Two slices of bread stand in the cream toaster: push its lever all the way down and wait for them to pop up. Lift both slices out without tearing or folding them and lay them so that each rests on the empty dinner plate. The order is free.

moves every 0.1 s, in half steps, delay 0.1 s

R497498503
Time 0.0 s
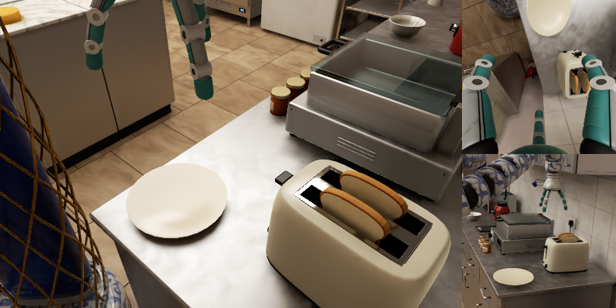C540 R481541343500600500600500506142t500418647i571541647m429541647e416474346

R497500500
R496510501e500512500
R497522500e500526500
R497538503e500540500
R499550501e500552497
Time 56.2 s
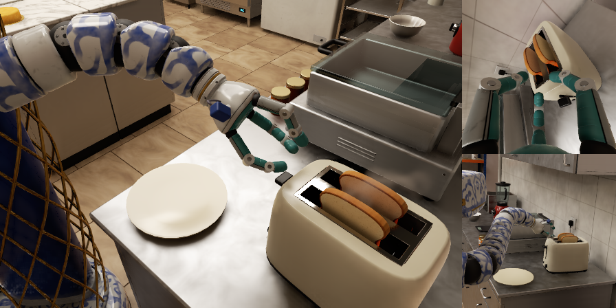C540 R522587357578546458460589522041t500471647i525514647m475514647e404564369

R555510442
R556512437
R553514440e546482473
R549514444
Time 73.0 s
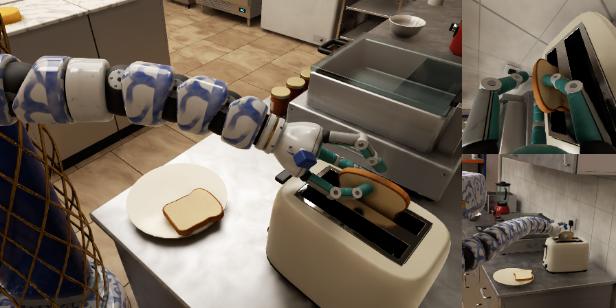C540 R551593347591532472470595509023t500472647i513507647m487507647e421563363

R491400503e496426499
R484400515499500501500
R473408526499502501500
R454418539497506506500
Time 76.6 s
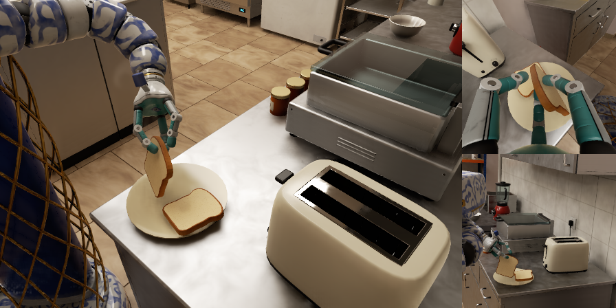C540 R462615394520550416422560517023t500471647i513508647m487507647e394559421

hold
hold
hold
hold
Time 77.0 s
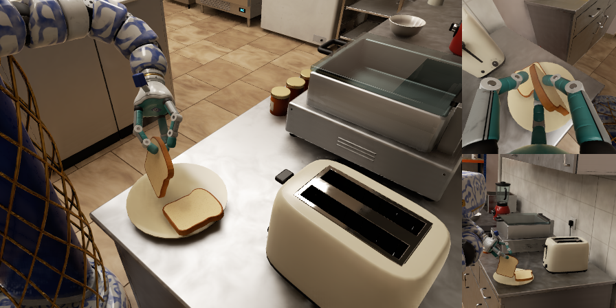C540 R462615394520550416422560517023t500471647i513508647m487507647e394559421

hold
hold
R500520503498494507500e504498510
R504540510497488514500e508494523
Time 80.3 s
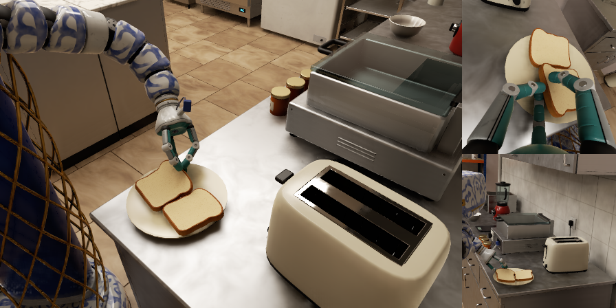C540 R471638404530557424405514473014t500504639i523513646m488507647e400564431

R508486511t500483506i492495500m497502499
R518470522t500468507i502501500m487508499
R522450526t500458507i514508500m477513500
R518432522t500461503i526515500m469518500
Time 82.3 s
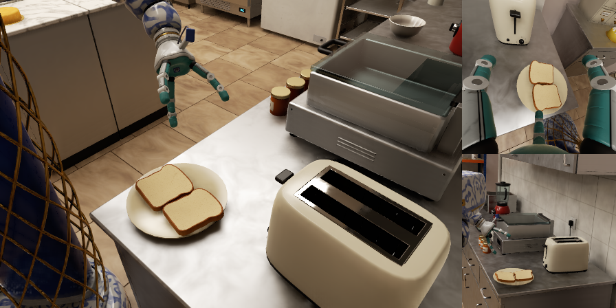C540 R476599409530557424405514473142t500418647i571541646m429541646e399538435

hold
hold
hold
hold
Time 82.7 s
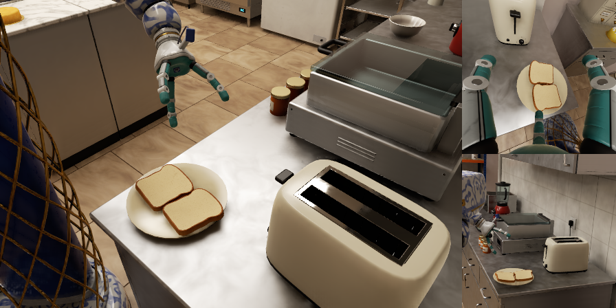C540 R476599409530557424405514473142t500418647i571541646m429541646e399538435

hold
hold
hold
hold
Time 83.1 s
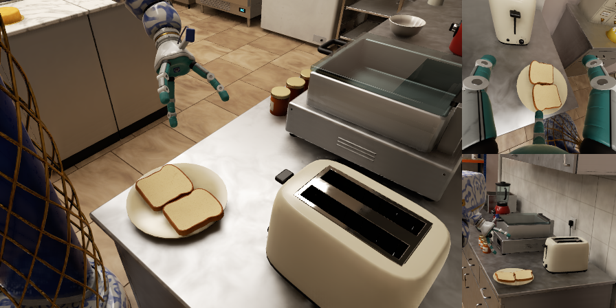C540 R476599409530557424405514473142t500418647i571541646m429541646e399538435

done
